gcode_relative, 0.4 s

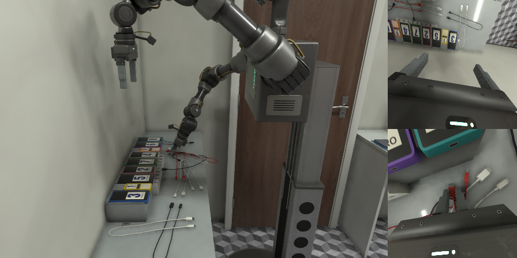R 515 -379 818, 51 -2 -86, -4 -100 0, 16. L 571 183 1340, 0 0 -100, 0 100 0, 110. Base. Camera 299 1087 1502, 5 -94 -34, -100 -6 0

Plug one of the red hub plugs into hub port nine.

T1 G91 G1 X-0.1 Y0.1 Z-3.2 A0.0 B0.0 C0.0 S14.1
